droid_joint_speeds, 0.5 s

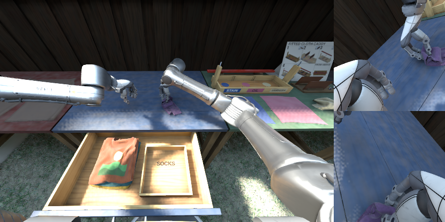R joints 66 23 -50 85 59 -85 28, 698 8 835, -24 -12 -96, 76 59 -27, 6, tips 17 42 133, 24 63 135, 7 65 134, -11 62 132. L joints 87 76 -96 129 44 -45 74, 622 202 908, 10 -4 -99, -93 36 -10, 35, tips 14 -25 135, 25 -76 136, 6 -76 135, -12 -77 132. Torso joints 601. Base. Head 0 45. Camera 138 2 1302, 70 0 -71, 0 -100 0

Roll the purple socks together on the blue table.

[-0.39, 0.20, 0.12, 0.62, -0.54, 0.40, 0.23, 1.00, 0.000, 0.003, -0.001, 0.001, -0.001, -0.002, 0.000, -0.004, -0.001, 0.000, -0.003, 0.000, 0.00, 0.00, 0.00, 0.00, 0.00, 0.00, 0.00, 0.66, 0.000, 0.000, 0.000, 0.000, 0.000, 0.000, 0.000, 0.000, 0.000, 0.000, 0.000, 0.000, 0.000, 0.000, 0.000, 0.000, 0.00, 0.00]
